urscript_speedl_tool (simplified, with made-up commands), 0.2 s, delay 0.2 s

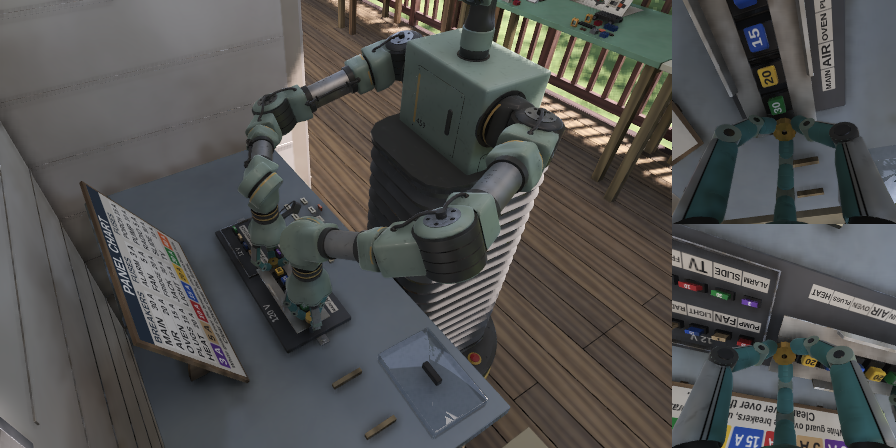R -159 828 735, 1 100 0, 30 0 -95, 19, tips 0 -17 145, 16 7 145, -14 11 145. L -60 827 575, 0 100 0, 67 0 74, 19, tips 0 18 146, 13 -10 145, -17 -7 146. Base. Camera 901, 0 69 72, 100 1 0

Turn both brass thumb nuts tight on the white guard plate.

right: speedl(in_tool([-0.001, 0.004, 0.000, 0.00, 0.00, -0.69]), a=5)
right: rq_move(253)
right: set_thumb([-0.005, -0.140, 0.085])
right: set_index([0.184, 0.061, 0.145])
right: set_middle([-0.141, 0.134, 0.140])
left: speedl(in_tool([0.003, -0.002, -0.005, 0.03, -0.01, -0.68]), a=5)
left: rq_move(254)
left: set_thumb([0.005, 0.145, 0.090])
left: set_index([0.127, -0.148, 0.136])
left: set_middle([-0.198, -0.043, 0.140])
set_base([0.000, 0.000, 0.00])
